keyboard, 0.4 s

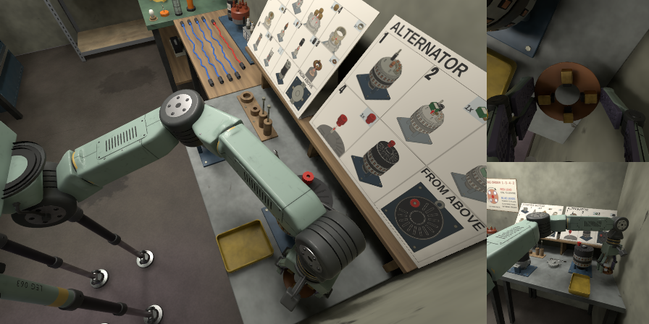R 106 593 101, 0 100 0, 77 0 -64, 77. Base. Camera 679, -3 82 57, 100 4 0

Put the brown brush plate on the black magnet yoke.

> a20 r86 w38 q1 x6
